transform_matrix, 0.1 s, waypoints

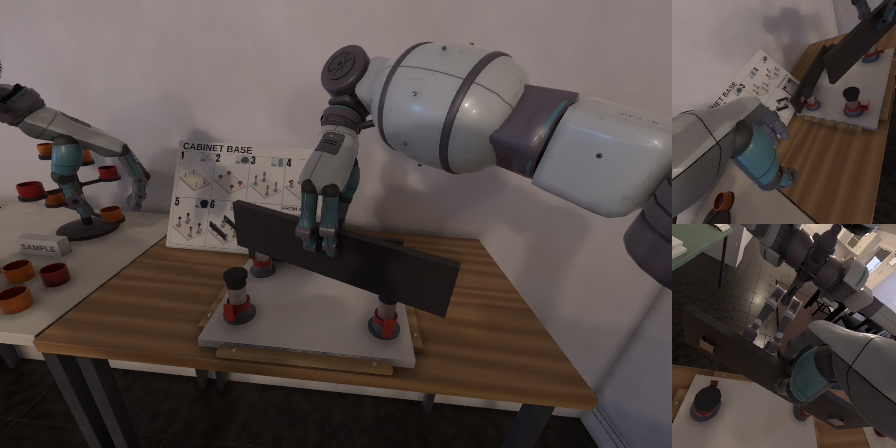R 669 41 213, 1 0 -100, -100 4 -1, 9, tips 22 45 151, 34 75 154, 8 74 153. L 608 455 215, 0 0 -100, -93 37 0, 52, tips 21 -22 153, 34 -94 155, 9 -94 155. Camera 282 -114 436, 85 32 -43, 38 -93 5
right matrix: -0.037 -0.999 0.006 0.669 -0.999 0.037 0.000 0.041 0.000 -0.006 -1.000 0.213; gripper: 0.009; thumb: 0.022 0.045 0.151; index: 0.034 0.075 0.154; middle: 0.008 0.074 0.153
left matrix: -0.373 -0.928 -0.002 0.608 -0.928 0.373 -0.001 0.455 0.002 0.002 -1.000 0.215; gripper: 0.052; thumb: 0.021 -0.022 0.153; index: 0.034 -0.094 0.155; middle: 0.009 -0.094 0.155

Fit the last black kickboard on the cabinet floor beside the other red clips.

right matrix: 0.188 -0.982 -0.002 0.643 -0.982 -0.188 -0.002 0.053 0.001 0.003 -1.000 0.204; gripper: 0.000; thumb: 0.026 0.077 0.136; index: 0.031 0.059 0.148; middle: 0.007 0.056 0.144
left matrix: -0.381 -0.925 0.001 0.608 -0.925 0.381 0.000 0.455 0.000 -0.001 -1.000 0.215; gripper: 0.051; thumb: 0.022 -0.022 0.154
